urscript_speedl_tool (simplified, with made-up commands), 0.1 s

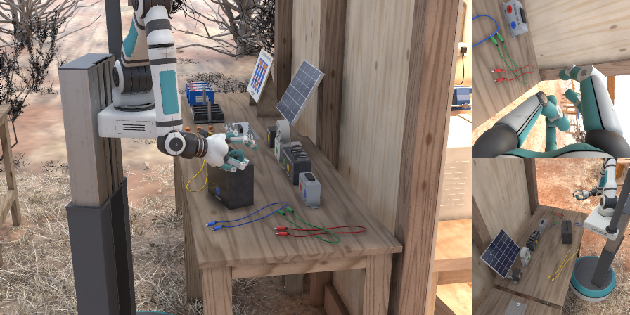R 30 611 1749, 88 28 39, 47 -35 -81, 45, tips 0 29 98, 33 -10 146, 21 28 147, -16 22 108, 0 0 117. Base. Camera 897, 0 33 94, 100 1 0

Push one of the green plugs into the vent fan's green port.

speedl(in_tool([0.001, -0.050, 0.123, 0.44, -0.91, -0.65]), a=5)
rq_move(184)
set_thumb([0.000, 0.000, 0.000])
set_index([0.000, 0.000, 0.000])
set_middle([0.000, 0.000, 0.000])
set_ring([0.000, 0.000, 0.000])
set_little([0.014, 0.010, -0.022])
set_base([0.000, 0.000, 0.00])
